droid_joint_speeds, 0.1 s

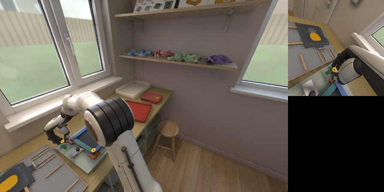R joints -3 21 91 22 54 -80, 689 149 880, -1 0 -100, 66 75 -1, 16, tips 21 47 176, 34 84 178, 9 84 177, -15 61 80, -31 59 72. Torso joints 359. Base. Camera 8 95 1452, 64 -59 -49, -68 -73 0

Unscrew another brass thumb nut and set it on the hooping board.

[-0.16, -0.17, 0.32, -0.06, -0.67, 1.00, 0.99, 0.000, 0.000, 0.000, 0.000, 0.000, 0.000, 0.000, 0.000, 0.000, 0.000, 0.000, 0.000, 0.000, 0.000, 0.000, 0.000, 0.000, 0.000, 0.00]
